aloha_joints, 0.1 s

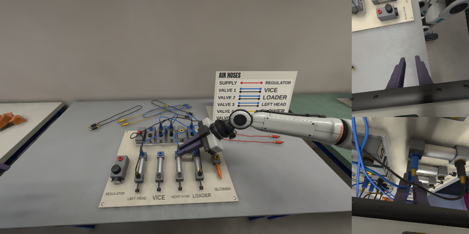R joints 79 49 -97 109 110 -41 -47, 413 -28 66, -2 71 -70, -100 -3 0, 13. L joints 96 105 -80 108 114 -105 98, 273 463 198, -2 -34 -94, -100 0 2, 27. Torso joints 339. Base. Head -1 44. Camera 153 -1 512, 72 -1 -69, -1 -100 0
[1.680, 1.837, -1.402, 1.878, 1.990, -1.824, 1.711, 0.21, 1.371, 0.850, -1.699, 1.905, 1.913, -0.711, -0.826, 0.10, 0.339, 0.000, 0.000, 0.000, -0.015, 0.763]

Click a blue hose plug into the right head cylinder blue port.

[1.680, 1.837, -1.402, 1.879, 1.990, -1.824, 1.711, 0.21, 1.377, 0.847, -1.702, 1.906, 1.906, -0.713, -0.817, 0.00, 0.339, 0.000, 0.000, 0.000, -0.015, 0.763]
